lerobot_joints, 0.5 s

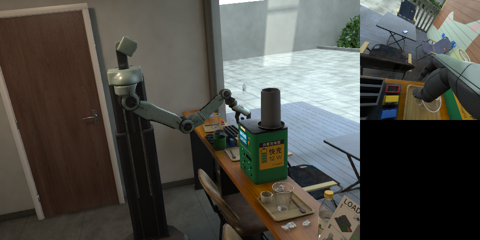R joints -100 50 73 -16 -92 31, -20 749 173, -9 -2 -100, 41 91 -6, 16, tips 19 32 148, 20 81 151, 8 53 90, -14 49 79. Torso joints 672. Base. Camera 1828 24 881, -94 14 -31, 18 98 -11
{"j1.pos": -100.2, "j2.pos": 50.0, "j3.pos": 72.8, "j4.pos": -15.5, "j5.pos": -92.0, "j6.pos": 31.2, "grip.pos": 14, "thumb_x.pos": 19.4, "thumb_y.pos": 31.7, "thumb_z.pos": 148.5, "index_x.pos": 20.3, "index_y.pos": 81.1, "index_z.pos": 150.5, "middle_x.pos": 7.9, "middle_y.pos": 52.5, "middle_z.pos": 89.8, "ring_x.pos": -13.6, "ring_y.pos": 48.6, "ring_z.pos": 79.4, "t1.pos": 671.6, "forward.pos": 0.0, "left.pos": 0.0, "turn_left.pos": 0.0}

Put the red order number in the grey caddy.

{"j1.pos": -100.4, "j2.pos": 50.0, "j3.pos": 72.7, "j4.pos": -15.8, "j5.pos": -91.9, "j6.pos": 31.2, "grip.pos": 14, "thumb_x.pos": 19.7, "thumb_y.pos": 32.2, "thumb_z.pos": 148.6, "index_x.pos": 20.2, "index_y.pos": 80.9, "index_z.pos": 150.5, "middle_x.pos": 7.7, "middle_y.pos": 52.6, "middle_z.pos": 90.0, "ring_x.pos": -13.6, "ring_y.pos": 48.5, "ring_z.pos": 79.2, "t1.pos": 671.6, "forward.pos": -81.0, "left.pos": 0.0, "turn_left.pos": 0.0}
